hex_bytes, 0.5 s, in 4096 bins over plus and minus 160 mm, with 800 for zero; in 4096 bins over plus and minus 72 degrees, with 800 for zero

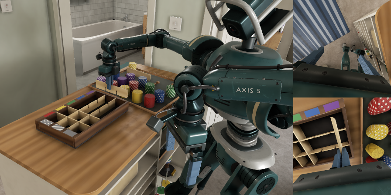R -153 532 1118, 0 100 0, 52 -1 85, 3. L 104 407 455, 0 100 0, -31 0 95, 110. Base. Camera 659, 3 46 89, 100 -6 0

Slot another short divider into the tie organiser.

94735C9097FE7FE7EAFEE800800800800800800000800800800
